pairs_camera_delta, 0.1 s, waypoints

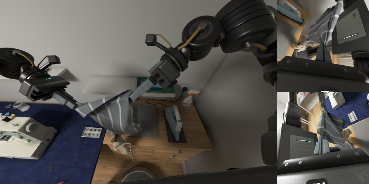R -10 10 268, -74 64 22, 5 -27 96, 2. L -225 42 319, 77 62 13, -5 27 -96, 2. Base. Head -5 45. Camera 1645, 0 -71 -71

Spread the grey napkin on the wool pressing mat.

R: position x=+3 y=+39 z=+38 rotation rx=+1.0 ry=-0.3 rz=+0.6 grip=+1 | L: position x=+2 y=+35 z=+34 rotation rx=+1.0 ry=+0.1 rz=-0.5 grip=+1 | base forward=+0 left=+0 turn_left=+0.0 | head pan=+0.5 tilt=+0.0
